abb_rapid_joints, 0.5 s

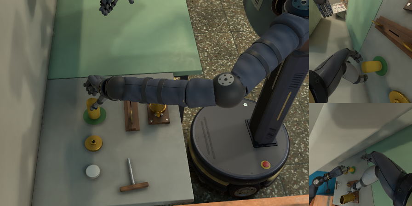R joints 38 34 -27 105 -117 58 -93, 601 -81 253, 7 96 -29, 91 -18 -38, 96, tips 15 -12 123, 21 106 124, 4 106 125, -13 107 122, -28 104 102. L joints 76 40 -91 63 123 -39 -101, 707 219 92, 56 0 -83, 1 100 0, 51, tips 15 -14 125, 24 -80 126, 6 -80 125, -10 -40 65, -21 -39 59. Torso joints 721. Camera 593 1014 1057, -8 -62 -78, -99 11 1
T_ROB_R: MoveAbsJ [37.7,33.9,-27.2,105.0,-117.4,58.1,-93.1], vmax, fine, tool0;
T_ROB_R: g_MoveTo 96.0;
T_ROB_R: Set_thumb [14.9,-12.0,123.1];
T_ROB_R: Set_index [21.1,105.6,124.2];
T_ROB_R: Set_middle [3.9,106.3,125.3];
T_ROB_R: Set_ring [-12.5,106.7,121.6];
T_ROB_R: Set_little [-28.1,104.3,102.2];
T_ROB_L: MoveAbsJ [75.9,40.3,-90.6,62.7,122.6,-38.8,-101.1], vmax, fine, tool0;
T_ROB_L: g_MoveTo 50.7;
T_ROB_L: Set_thumb [15.2,-14.1,124.6];
T_ROB_L: Set_index [23.7,-79.8,125.5];
T_ROB_L: Set_middle [6.2,-79.9,125.3];
T_ROB_L: Set_ring [-9.5,-40.3,65.5];
T_ROB_L: Set_little [-21.1,-39.3,58.9];
Set_torso [721.2];

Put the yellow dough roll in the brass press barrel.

T_ROB_L: MoveAbsJ [73.4,39.4,-89.3,60.9,122.8,-38.2,-103.3], vmax, fine, tool0;
T_ROB_L: g_MoveTo 52.8;
T_ROB_L: Set_thumb [15.1,-13.0,124.7];
T_ROB_L: Set_index [23.7,-80.8,125.5];
T_ROB_L: Set_middle [6.2,-80.9,125.3];
T_ROB_L: Set_ring [-9.5,-40.3,66.5];
T_ROB_L: Set_little [-21.1,-39.3,59.9];
